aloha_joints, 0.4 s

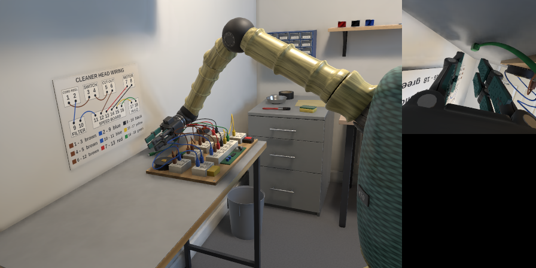R joints 126 27 -31 81 84 -84 41, 817 -573 51, 59 74 -33, -78 62 0, 30. Torso joints 476. Camera 500 701 499, 9 -95 -31, -100 -7 -6
[2.191, 0.476, -0.543, 1.412, 1.467, -1.469, 0.713, 0.27, 0.476]

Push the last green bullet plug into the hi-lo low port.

[2.187, 0.476, -0.540, 1.414, 1.470, -1.468, 0.709, 0.27, 0.476]
